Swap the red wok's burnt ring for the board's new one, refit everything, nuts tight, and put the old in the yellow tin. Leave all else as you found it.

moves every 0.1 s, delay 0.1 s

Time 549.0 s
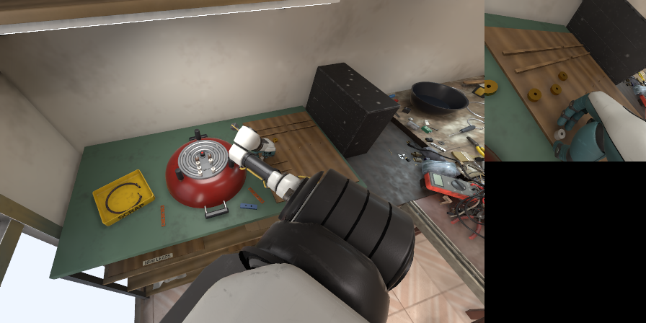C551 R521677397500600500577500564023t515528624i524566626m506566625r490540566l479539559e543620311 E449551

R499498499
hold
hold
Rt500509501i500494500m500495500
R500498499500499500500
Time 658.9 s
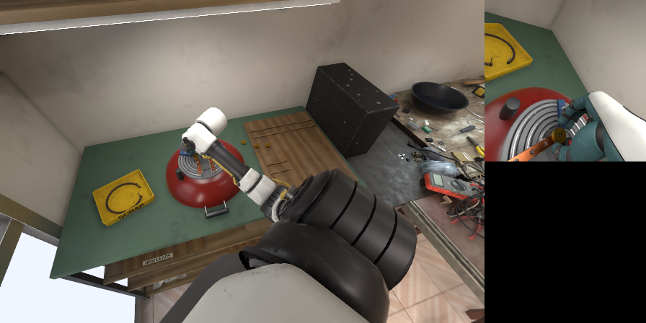C551 R455646376501600500409501542028t515525624i524568626m506568626r490541565l478540558e530621313 E449551

R500500500499445501500r500500501l500500502
R500500500499446500500
R500500500499445500500
R499500499499444500500
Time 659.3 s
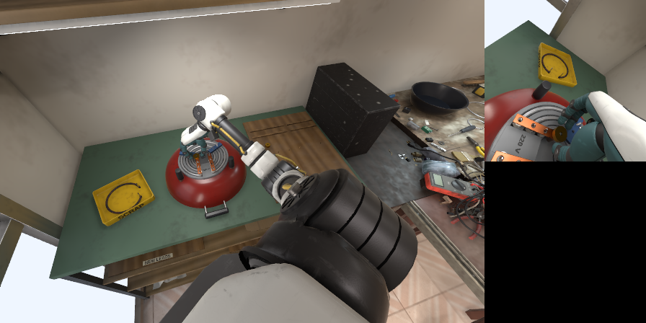C551 R455647376501600500405501468028t515525624i524568626m506568626r490540566l478540559e523612324 E449551

R499500498499451500500
R499500498499461500500
R501499498500476500500
hold
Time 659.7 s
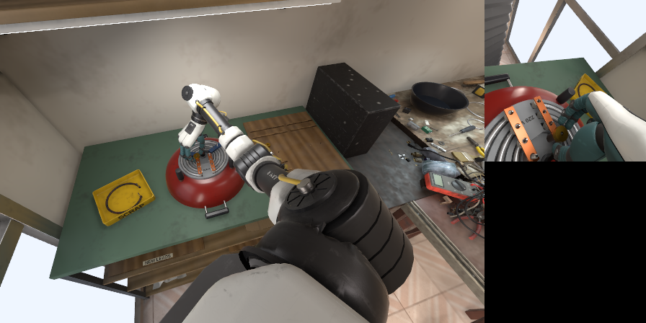C551 R455648376500600499437500423028t515525624i524568626m506568626r490540566l478540559e507604329 E449551

hold
R501498498500500500500
hold
hold
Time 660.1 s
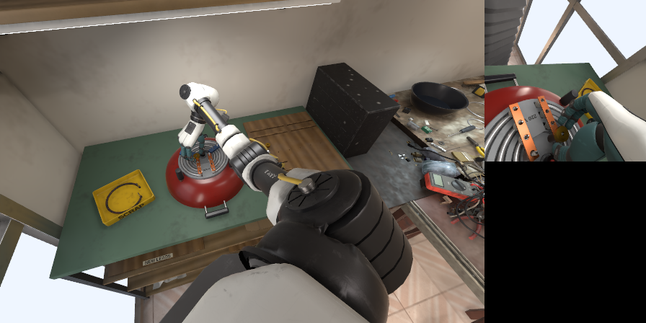C551 R455648376500600500438500421028t515525624i524568626m506568626r490540566l478540559e506604329 E449551

Rt500505500i500494500m500494500
R500498499500501500500
Rt500505500i500494500m500494500
R501498499500501500500t500501500i500499500m500499500
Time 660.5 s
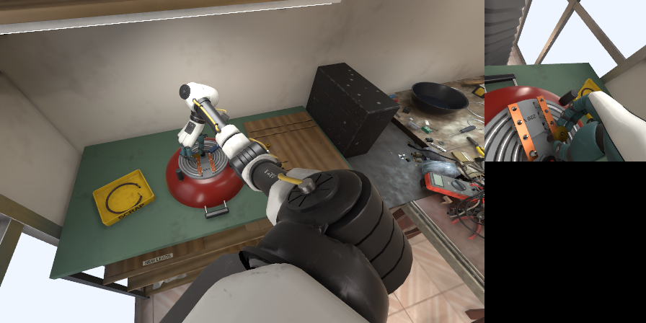C551 R455648376500600499438500422020t515528625i524563626m507563626r490540566l478540559e506603329 E449551

R501498498501502500500t500506498i499496498m500497498r500500499l501500499
R500499498501503500500t501511497i499494498m499495497r500500497l501500497
R500498498500508500500t501514496i499493498m499494497
R500498499500515500500r500500497l501500497
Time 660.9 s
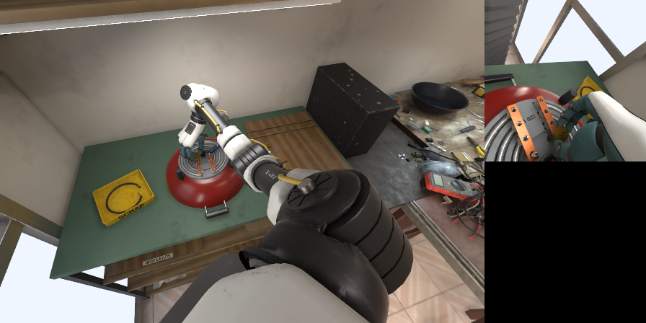C551 R455648376500600500433500425017t515530624i524562625m506562625r490540563l479540557e509605329 E449551

R501498499500531500500t502514496i499493498m500494498r500500497
R501498499500546500500i499492498l500500498
R501498498500554500500r500500497l500500498
R500498498500556500500
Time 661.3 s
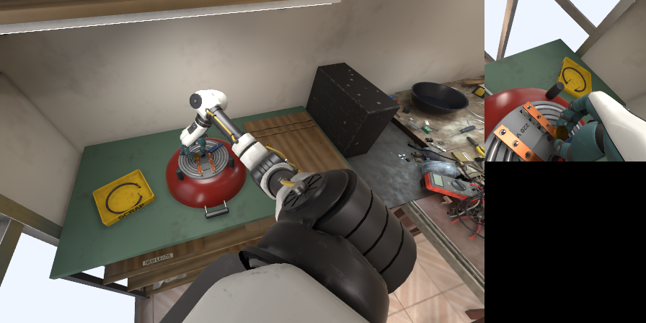C551 R455648376501600499404501472016t514531624i524562626m506562625r490540560l479540554e525612324 E449551

R500498498501555500500r500501497l500501498
R499498498501556500500
R499498498501556500500
R499498499501556500500t503513496i498492497r499501499l500501498
